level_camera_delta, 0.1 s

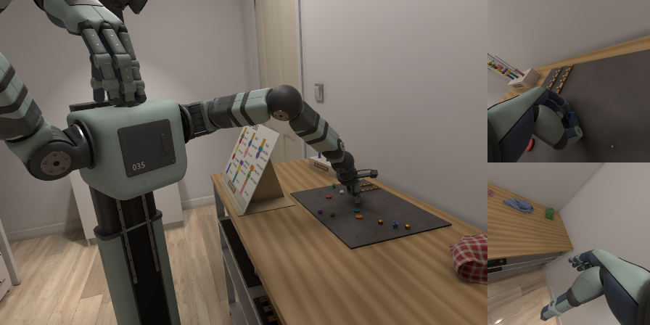R -149 15 372, 0 100 0, 70 0 -71, 81, tips 13 -10 103, 18 89 104, 3 90 105, -11 90 102. L 351 475 1017, 17 98 -7, -36 0 -93, 4, tips 15 -26 90, 16 -49 92, 6 -36 58, -8 -34 51. Base. Camera 482, -3 28 96, 100 9 0

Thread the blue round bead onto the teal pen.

R500500500500500500500 L500494500500500500496t501496499i501504498m500500499r500500499 B500500500
